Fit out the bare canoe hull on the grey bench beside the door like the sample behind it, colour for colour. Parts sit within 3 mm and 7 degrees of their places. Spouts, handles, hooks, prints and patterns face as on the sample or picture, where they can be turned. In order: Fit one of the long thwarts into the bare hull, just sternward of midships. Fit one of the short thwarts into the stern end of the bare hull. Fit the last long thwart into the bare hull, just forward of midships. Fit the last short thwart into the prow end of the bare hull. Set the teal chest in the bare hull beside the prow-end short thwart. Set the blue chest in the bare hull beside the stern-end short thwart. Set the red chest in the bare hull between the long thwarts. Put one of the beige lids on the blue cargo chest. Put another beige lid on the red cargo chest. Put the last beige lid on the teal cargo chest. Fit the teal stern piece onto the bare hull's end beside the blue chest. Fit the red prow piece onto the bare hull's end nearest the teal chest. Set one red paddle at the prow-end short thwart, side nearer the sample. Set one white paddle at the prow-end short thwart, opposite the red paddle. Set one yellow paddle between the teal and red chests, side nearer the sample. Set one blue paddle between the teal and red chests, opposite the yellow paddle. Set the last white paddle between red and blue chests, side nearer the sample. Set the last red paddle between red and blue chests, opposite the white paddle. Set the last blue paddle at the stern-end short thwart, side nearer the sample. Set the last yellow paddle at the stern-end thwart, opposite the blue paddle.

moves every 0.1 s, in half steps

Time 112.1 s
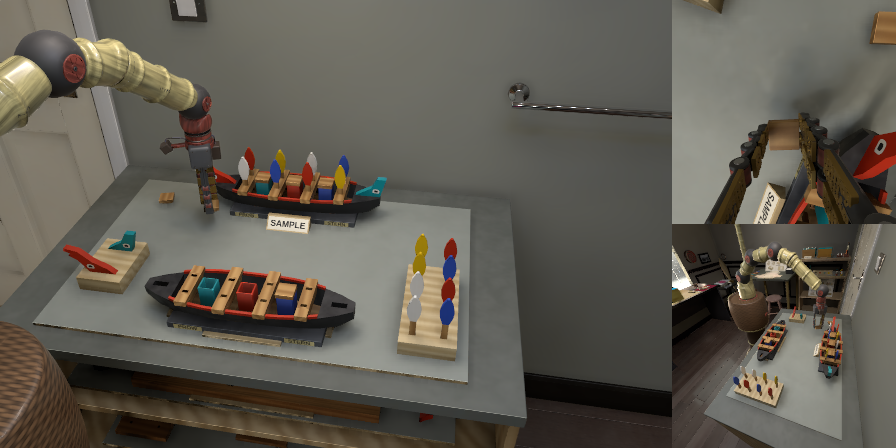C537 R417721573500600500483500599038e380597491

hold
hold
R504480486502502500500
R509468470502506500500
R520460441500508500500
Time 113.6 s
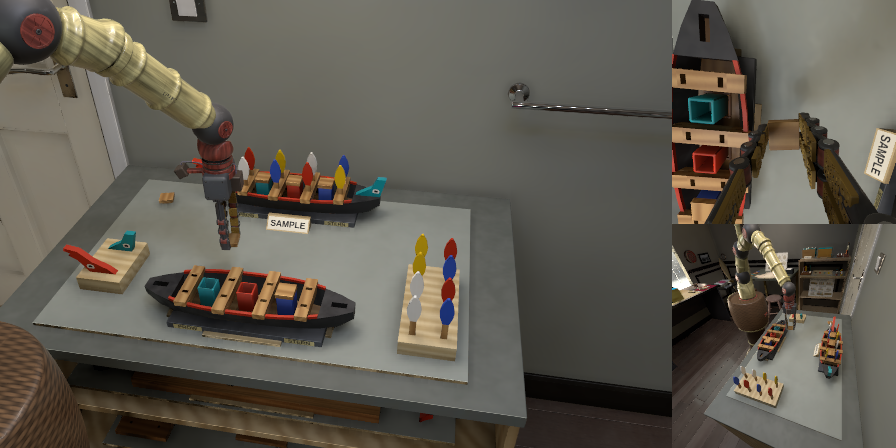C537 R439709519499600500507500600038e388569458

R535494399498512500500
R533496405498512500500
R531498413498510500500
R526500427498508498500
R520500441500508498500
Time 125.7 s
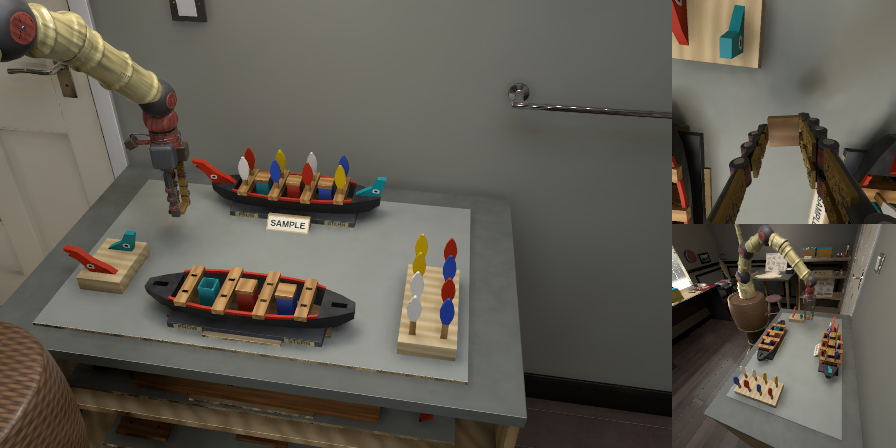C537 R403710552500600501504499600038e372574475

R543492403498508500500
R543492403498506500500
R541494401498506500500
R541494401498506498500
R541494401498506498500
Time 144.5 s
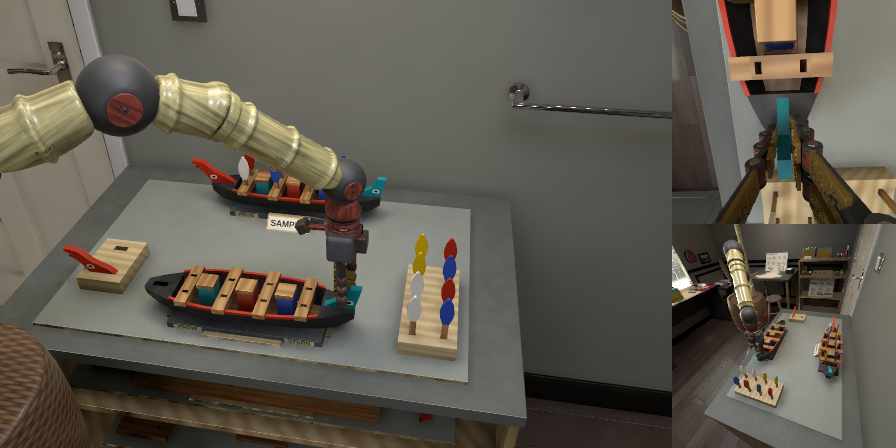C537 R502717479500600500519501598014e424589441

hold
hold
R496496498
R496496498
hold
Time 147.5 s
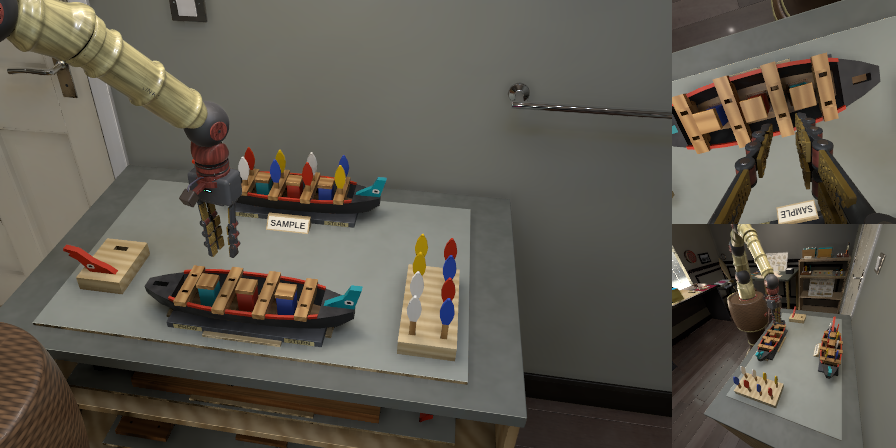C537 R439697497500600500407500537030e383557443

R437498516500464500500
R437498516500462502500
R437498516500462502500
R439498516502462502500
R437500516502462502500
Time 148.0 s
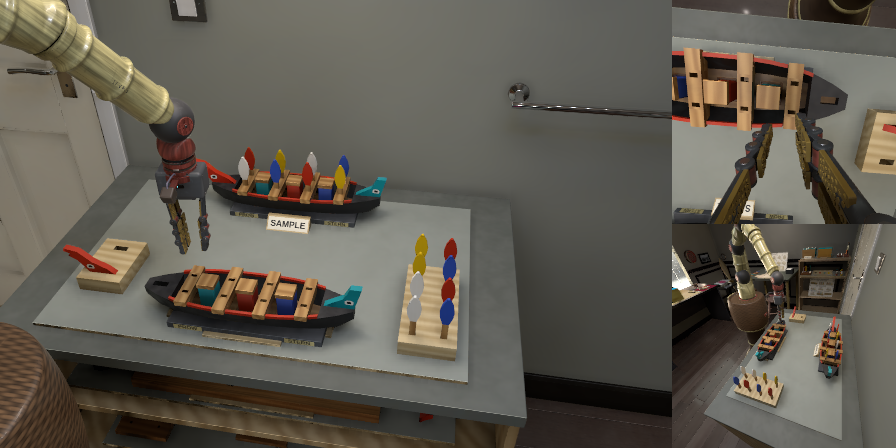C537 R424697501500600499400500506030e375555444

R437500516500462500500
R435502516500462500500
R437502516500462502500
R439500516500464502500
R439502516502464502500
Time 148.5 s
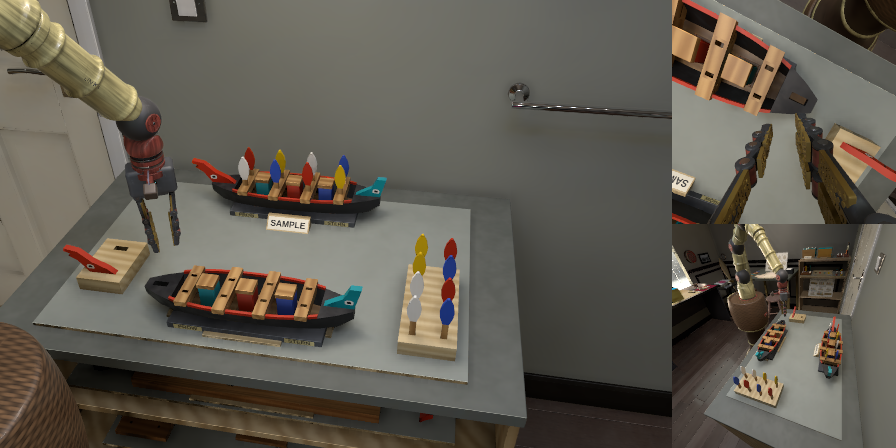C537 R406698506500600499405500468030e367554445

R439504516502462502500
R439504516500462502500
R437504516500462500500
R437504516500462500500
R439506516502462502500
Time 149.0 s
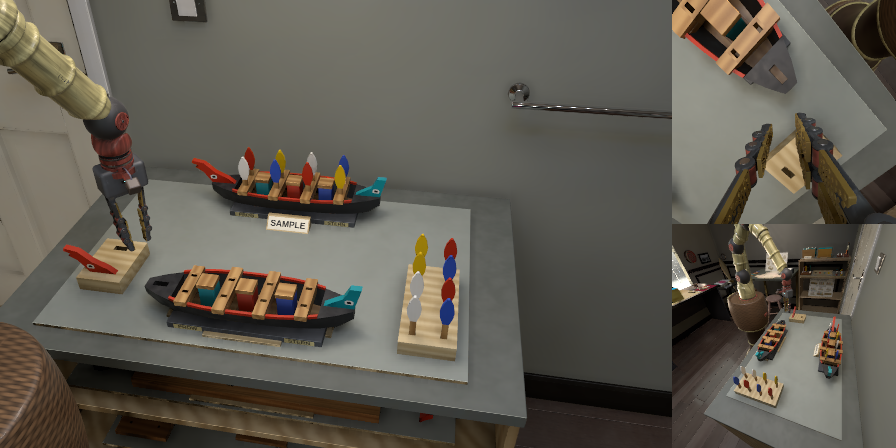C537 R389700511501600499423500436030e360553447

R441506516502462502500
R440508514500462502500
R441510516500462502500
R441512516500464502500
R443514516502464502500
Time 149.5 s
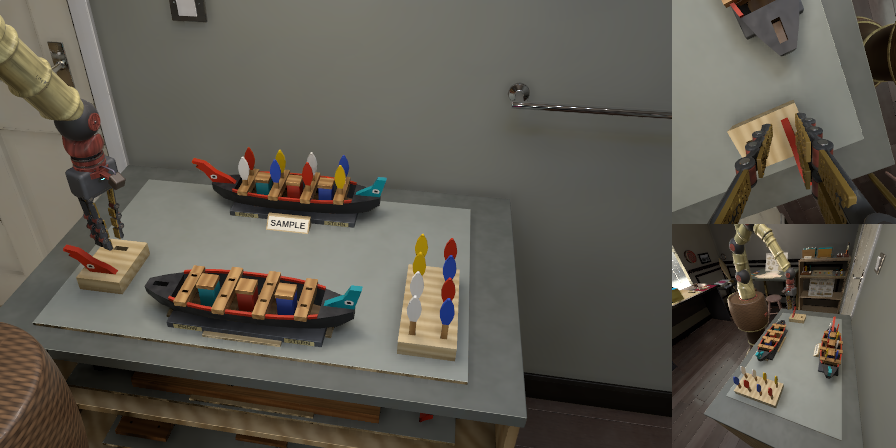C537 R372704516500600499450499414030e354555451

R446516514502464502500
R452518510500468500500
R468512505500478500500
hold
hold
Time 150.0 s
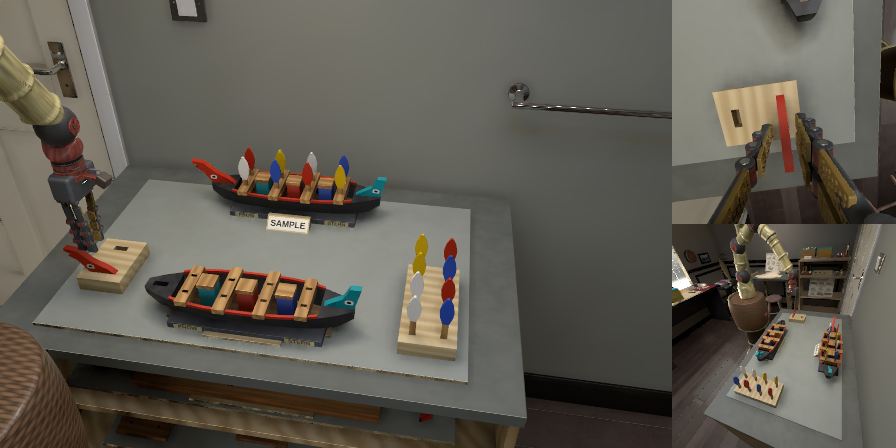C537 R362708519501600499471500404030e350556455

hold
R502496498
hold
R502498500
R504498500
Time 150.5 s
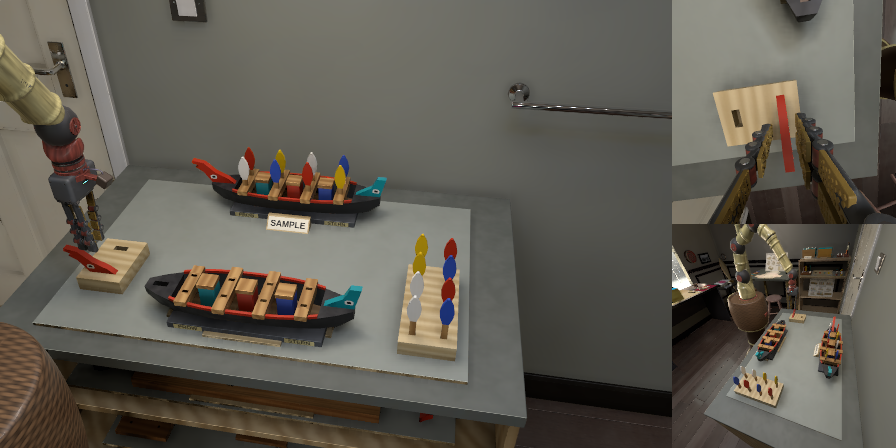C537 R362708519500600500471500404030e350556455

hold
hold
hold
R492506498500492500500
R484518503500484500500
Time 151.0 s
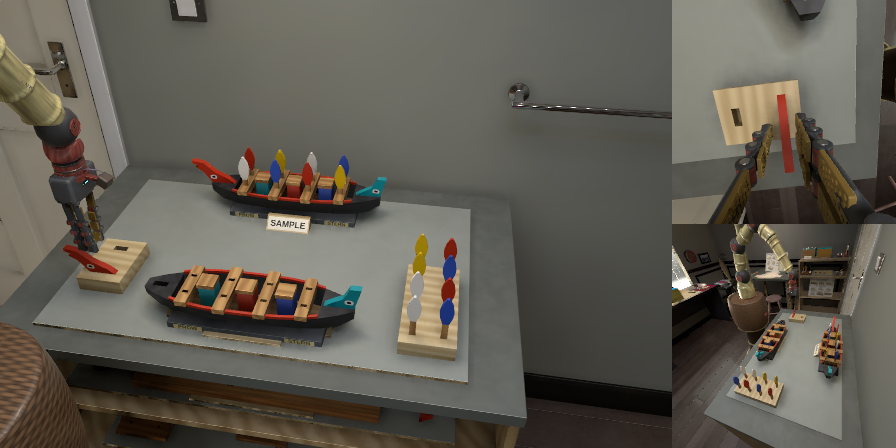C537 R362708519500600500473500404030e350557455

R486522502500484502500
R492518500500490502500
R498510498
hold
R502496496502500500500
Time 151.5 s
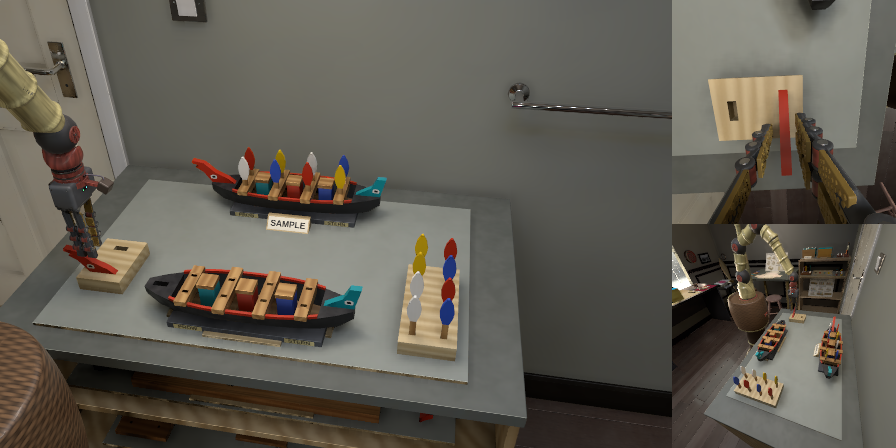C537 R360713520500600500481499402030e350559458

hold
hold
hold
hold
hold
hold
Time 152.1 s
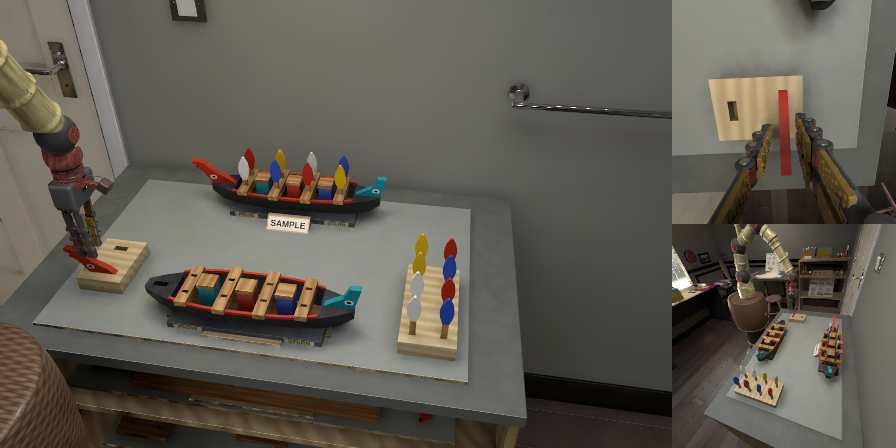C537 R360713520500600500481500402030e350559458

hold
R502514496
R502532498
R502544498
R502544500
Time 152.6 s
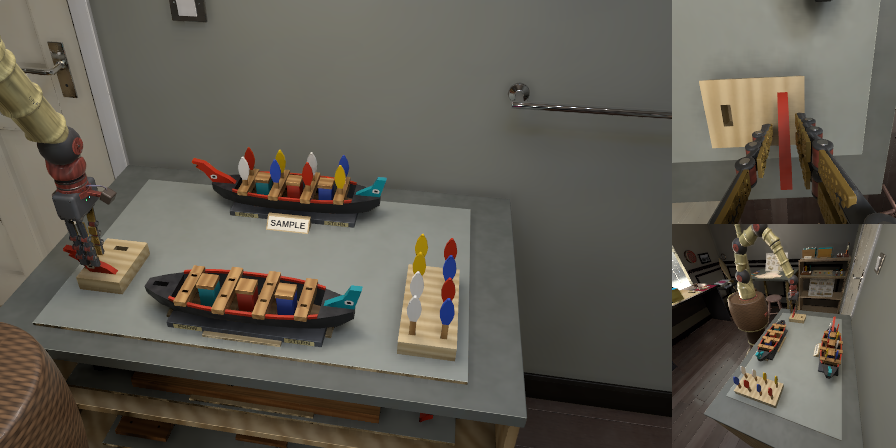C537 R360720520500600500481499402030e350563462

R502536498
R502526496
R502512496
hold
hold
R500496498500500500478
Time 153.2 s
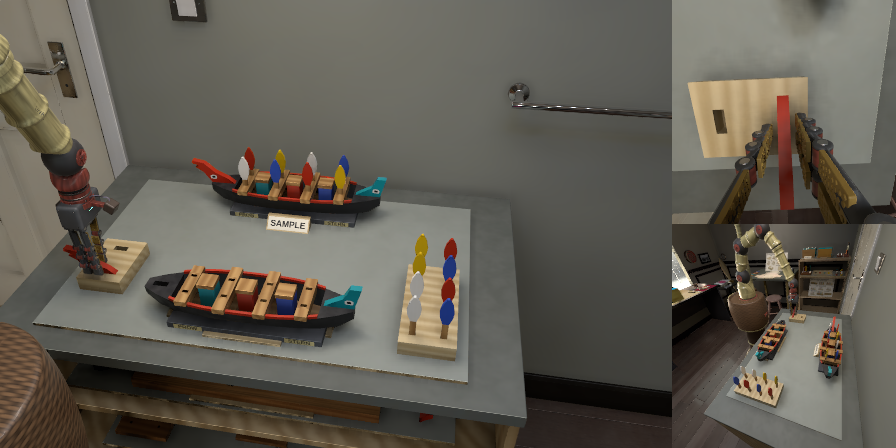C537 R360725520500600500481500402030e351567466

hold
hold
hold
hold
hold
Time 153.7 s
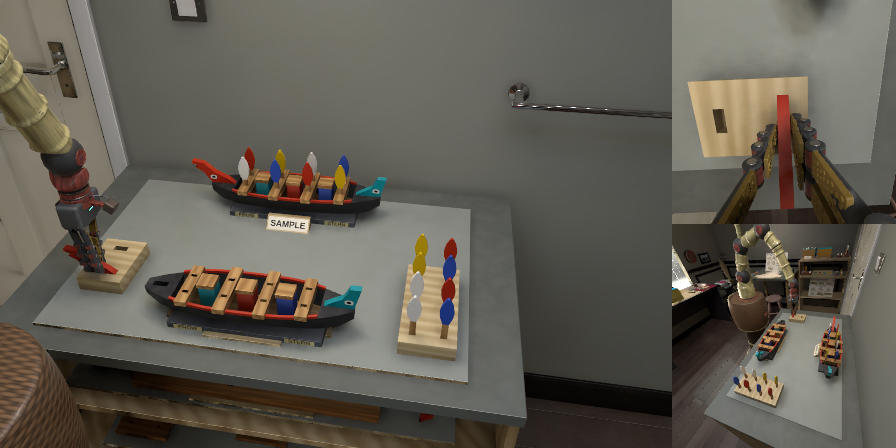C537 R360725520500600500481500402015e351567466

hold
hold
R502496496
R502486496
R502474498
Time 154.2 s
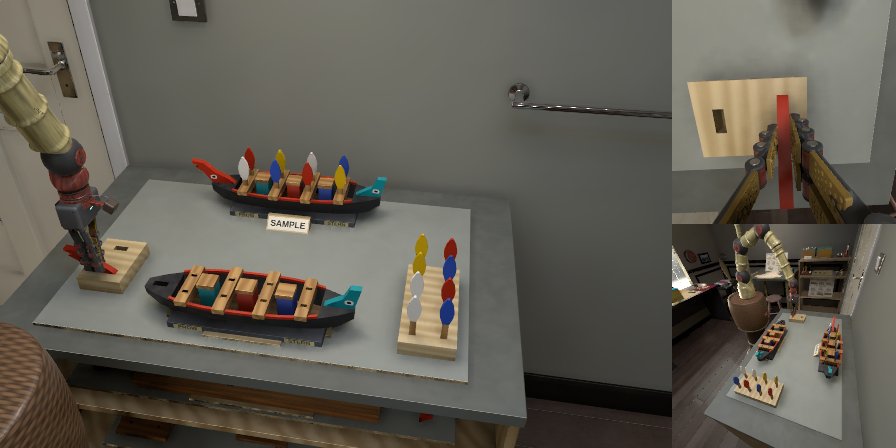C537 R360725520500600500481500402014e351566465

R502460498
R502454498
R502452498
R502456500
R500466498
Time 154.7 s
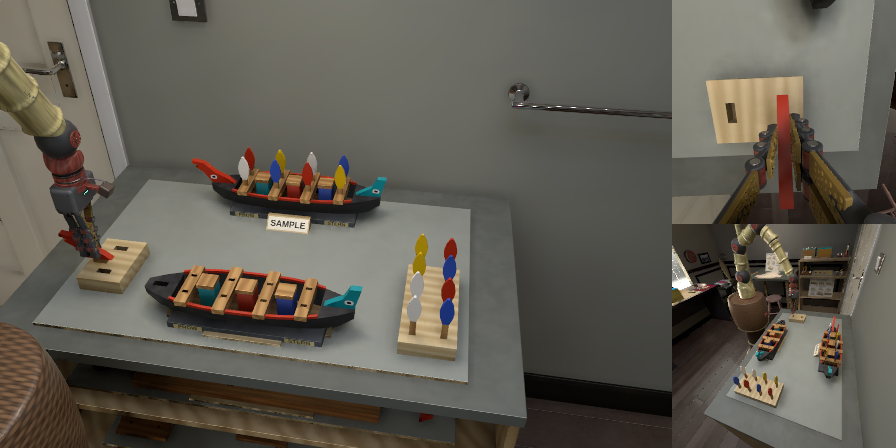C537 R360714520500600500481500402014e350560459

R500476498
R502486498
hold
hold
hold
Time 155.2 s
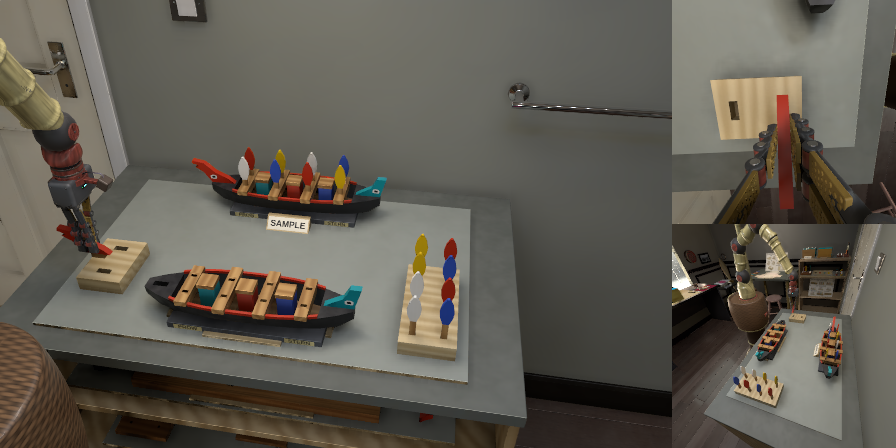C537 R360711520500600500481500402014e350558457

R510484494
R524472485
R547468472
R569472460
R582478453
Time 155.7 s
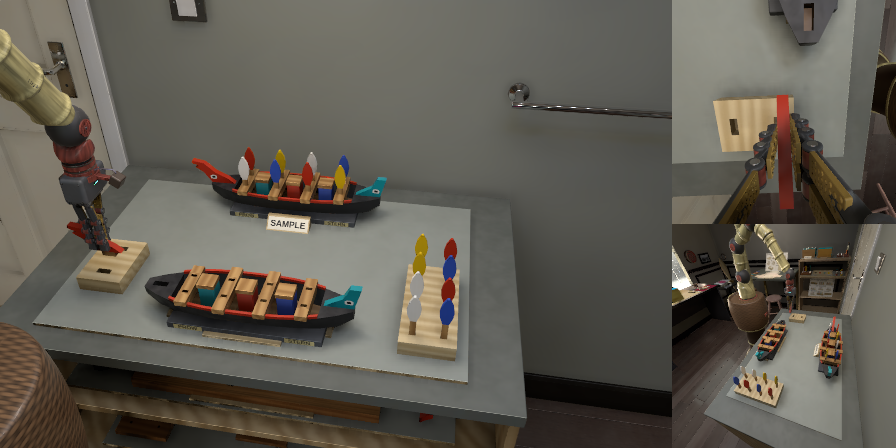C537 R371705513499600500481500402014e353555451

R588486453
R586494453
R584498453
R579504455
R569510460
